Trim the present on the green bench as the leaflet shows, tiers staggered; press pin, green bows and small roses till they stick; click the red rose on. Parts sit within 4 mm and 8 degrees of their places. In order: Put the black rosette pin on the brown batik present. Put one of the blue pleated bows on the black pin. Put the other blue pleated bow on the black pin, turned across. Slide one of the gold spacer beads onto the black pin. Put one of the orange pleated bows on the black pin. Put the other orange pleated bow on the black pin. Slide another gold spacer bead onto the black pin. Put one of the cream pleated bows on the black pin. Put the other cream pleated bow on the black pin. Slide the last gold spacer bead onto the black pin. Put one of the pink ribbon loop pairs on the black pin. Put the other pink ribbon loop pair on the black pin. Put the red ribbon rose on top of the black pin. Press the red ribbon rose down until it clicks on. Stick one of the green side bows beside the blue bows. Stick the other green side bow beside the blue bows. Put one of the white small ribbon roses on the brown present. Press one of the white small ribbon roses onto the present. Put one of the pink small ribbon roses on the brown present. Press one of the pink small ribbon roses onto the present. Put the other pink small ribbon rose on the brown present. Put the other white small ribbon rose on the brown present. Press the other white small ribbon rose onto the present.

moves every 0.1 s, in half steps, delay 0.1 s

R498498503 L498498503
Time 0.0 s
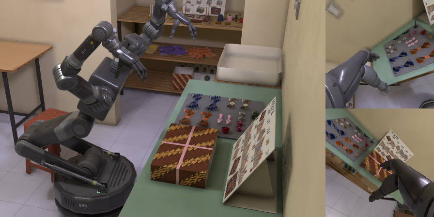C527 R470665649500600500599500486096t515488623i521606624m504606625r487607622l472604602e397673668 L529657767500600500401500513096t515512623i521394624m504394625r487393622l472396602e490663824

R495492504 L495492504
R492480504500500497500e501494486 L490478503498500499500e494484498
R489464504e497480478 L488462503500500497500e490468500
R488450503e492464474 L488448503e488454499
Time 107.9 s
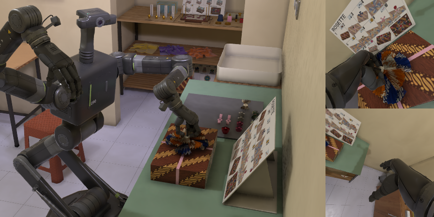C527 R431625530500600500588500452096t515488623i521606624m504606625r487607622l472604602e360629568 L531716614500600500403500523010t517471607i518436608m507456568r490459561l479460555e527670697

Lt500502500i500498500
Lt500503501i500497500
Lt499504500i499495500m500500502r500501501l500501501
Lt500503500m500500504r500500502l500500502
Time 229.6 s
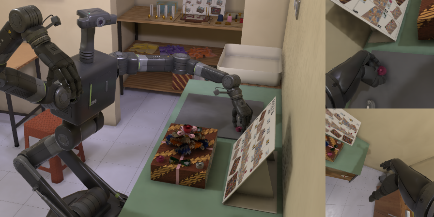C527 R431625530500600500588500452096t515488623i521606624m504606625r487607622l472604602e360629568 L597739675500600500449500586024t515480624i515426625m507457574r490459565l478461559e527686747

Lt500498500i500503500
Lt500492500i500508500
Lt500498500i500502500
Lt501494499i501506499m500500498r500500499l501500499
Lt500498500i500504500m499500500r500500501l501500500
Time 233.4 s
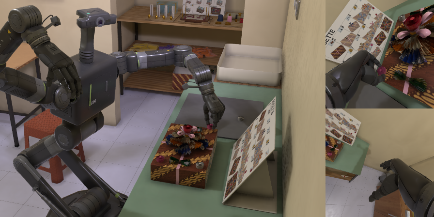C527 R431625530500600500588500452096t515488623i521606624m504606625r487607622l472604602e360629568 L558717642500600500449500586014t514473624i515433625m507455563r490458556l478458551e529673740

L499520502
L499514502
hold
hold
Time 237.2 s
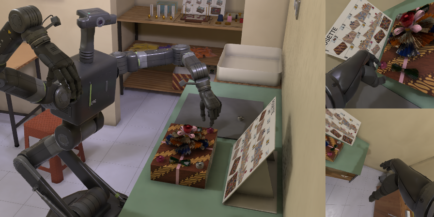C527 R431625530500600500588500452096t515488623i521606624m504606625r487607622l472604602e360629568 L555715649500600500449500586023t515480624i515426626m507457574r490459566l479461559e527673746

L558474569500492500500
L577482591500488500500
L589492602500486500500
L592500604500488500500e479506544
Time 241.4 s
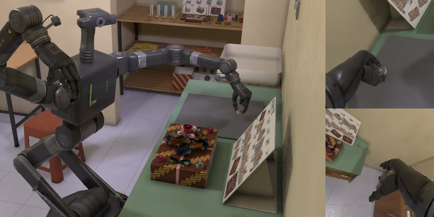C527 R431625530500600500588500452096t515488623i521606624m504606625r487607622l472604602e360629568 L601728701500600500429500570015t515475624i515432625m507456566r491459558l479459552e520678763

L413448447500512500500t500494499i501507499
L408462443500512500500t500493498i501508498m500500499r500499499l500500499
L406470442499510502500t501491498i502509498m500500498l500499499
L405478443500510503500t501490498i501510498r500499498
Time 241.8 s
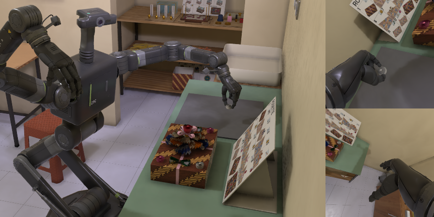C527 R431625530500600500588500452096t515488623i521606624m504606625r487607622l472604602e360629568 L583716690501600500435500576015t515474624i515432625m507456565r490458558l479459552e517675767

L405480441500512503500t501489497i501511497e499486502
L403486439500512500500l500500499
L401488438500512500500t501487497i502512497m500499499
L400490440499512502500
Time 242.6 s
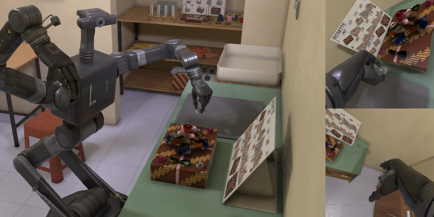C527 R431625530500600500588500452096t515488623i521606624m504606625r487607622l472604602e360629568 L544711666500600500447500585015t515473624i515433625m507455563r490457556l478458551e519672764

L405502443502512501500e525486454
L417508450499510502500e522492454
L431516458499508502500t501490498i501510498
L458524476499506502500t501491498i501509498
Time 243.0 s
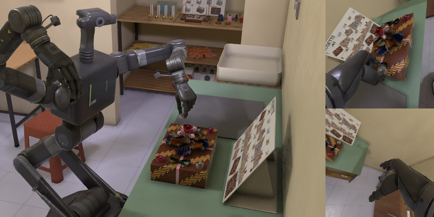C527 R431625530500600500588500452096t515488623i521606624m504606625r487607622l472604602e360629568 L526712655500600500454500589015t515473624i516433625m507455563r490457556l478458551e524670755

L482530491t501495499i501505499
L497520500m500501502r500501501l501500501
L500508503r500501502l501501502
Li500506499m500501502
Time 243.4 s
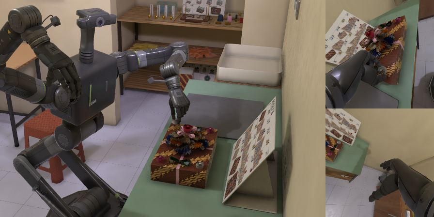C527 R431625530500600500588500452096t515488623i521606624m504606625r487607622l472604602e360629568 L520717651499600500456500590015t515474624i516432625m507455563r490457556l478458551e526671751

hold
hold
hold
hold
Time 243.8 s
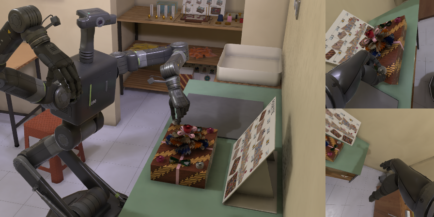C527 R431625530500600500588500452096t515488623i521606624m504606625r487607622l472604602e360629568 L520717651499600500456500590015t515474624i515432625m507456565r490458558l479459553e526672751

L503500502
hold
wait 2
L500508503
L500516503
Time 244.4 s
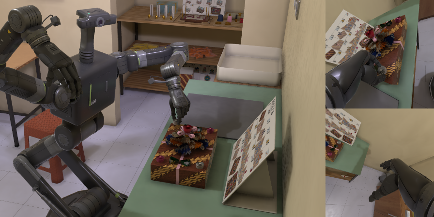C527 R431625530500600500588500452096t515488623i521606624m504606625r487607622l472604602e360629568 L521717651499600500456500590015t515474624i515432625m507456565r490458558l479459553e526672751

L500522503
L499522502
L499518502
L499512502
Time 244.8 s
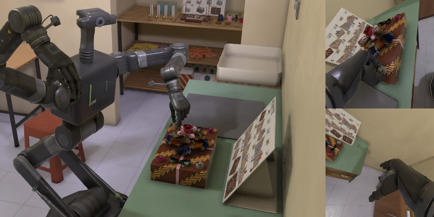C527 R431625530500600500588500452096t515488623i521606624m504606625r487607622l472604602e360629568 L521721651499600500456500590015t515474624i515432625m507456565r490458558l479459553e526674752

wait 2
Lt500495499i501505499m500500501
Lt500499500i500502500
Lt500501500i500499500m500500499
Lt500501500i500499500m500500499
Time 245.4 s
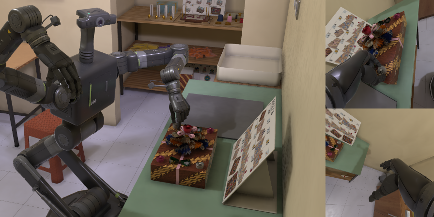C527 R431625530500600500588500452096t515488623i521606624m504606625r487607622l472604602e360629568 L521722651499600500456500590015t515474624i515432625m507456566r490458558l479459553e526674752

Lt500502500i500498500
Lt500503500i500498500
Lt500505500i500496500m500500502r500500501l500500501
Lm500501505r500502503l500501504
Lm500500506r500503504
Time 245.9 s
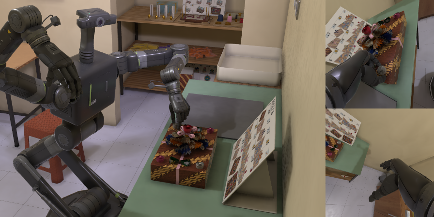C527 R431625530500600500588500452096t515488623i521606624m504606625r487607622l472604602e360629568 L521722651499600500456500590021t515478624i515428626m507456565r490458558l478459553e526675752

Lm499500506r500502504l500500503
Lm499500504r500500502l500500502
L502490501m500500503r500500502
L500480503m500500502r500500502l500500502
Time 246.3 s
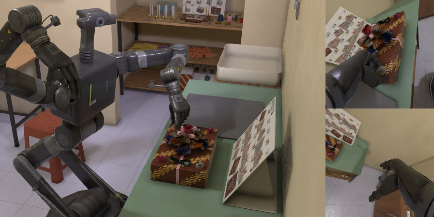C527 R431625530500600500588500452096t515488623i521606624m504606625r487607622l472604602e360629568 L521722651499600500456500590024t515480624i515426626m506457572r490460563l478460557e526675752

L498476506r500500502
L493482512l501500501
L489488524r500499501
L485494534l501501501
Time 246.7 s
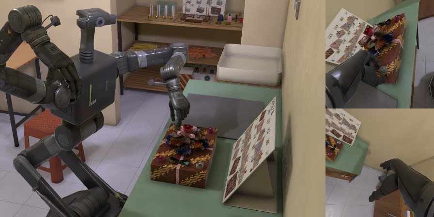C527 R431625530500600500588500452096t515488623i521606624m504606625r487607622l472604602e360629568 L520719652499600500456500590024t515480624i515426626m506457574r490460565l478460559e525673752

L486502529
L491506516
L498508506
L500510503
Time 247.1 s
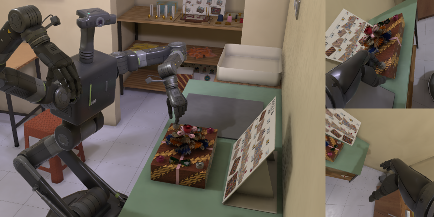C527 R431625530500600500588500452096t515488623i521606624m504606625r487607622l472604602e360629568 L518718657500600499456501590025t515480624i515424626m506457574r490460566l479461560e523673757

hold
Li501502500
Li501503500
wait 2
L498498503
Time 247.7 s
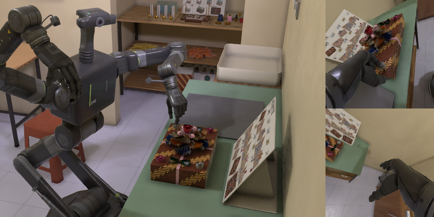C527 R431625530500600500588500452096t515488623i521606624m504606625r487607622l472604602e360629568 L518718657500600498456501590024t515480624i515425625m506457574r490460566l479461560e523674758

L499486504
L500468503i500504500
L503450502i499500500e498470499
L513428510
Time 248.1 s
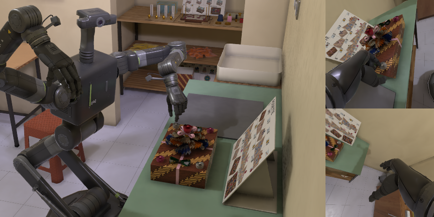C527 R431625530500600500588500452096t515488623i521606624m504606625r487607622l472604602e360629568 L518715657499600500456500590023t515480624i515428626m506457574r490460566l479461560e523672757

L528414523
L555412544i500499500
L581422566
L598446579
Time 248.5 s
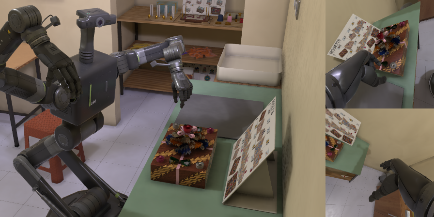C527 R431625530500600500588500452096t515488623i521606624m504606625r487607622l472604602e360629568 L523701661500600500456500590024t515480624i515427626m506457574r490460566l479461560e520667761

L605466584
L601486581
L590498573501500498500e477506530
L569510555
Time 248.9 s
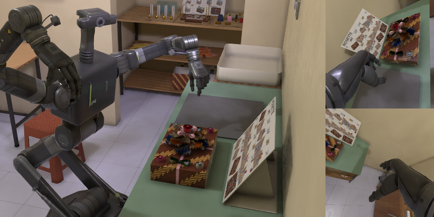C527 R431625530500600500588500452096t515488623i521606624m504606625r487607622l472604602e360629568 L545693679499600500456500590024t515480624i515426626m506457574r490460566l479461560e514669771

L545518537
L523518520
hold
hold
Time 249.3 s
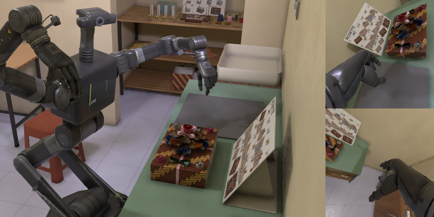C527 R431625530500600500588500452096t515488623i521606624m504606625r487607622l472604602e360629568 L553696685500600500456500590024t515480624i515426626m506457574r490460566l479461560e512670774

L500498500
hold
hold
hold
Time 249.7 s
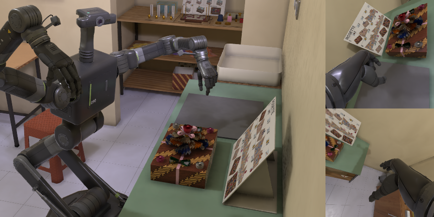C527 R431625530500600500588500452096t515488623i521606624m504606625r487607622l472604602e360629568 L553696685500600500456500590024t515480624i515426626m506457574r490460566l479461560e512670774

hold
hold
hold
hold
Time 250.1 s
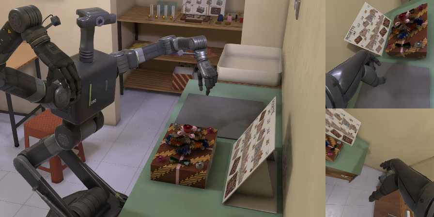C527 R431625530500600500588500452096t515488623i521606624m504606625r487607622l472604602e360629568 L553696685500600500456500590024t515480624i515426626m506457574r490460566l479461560e512670774

done
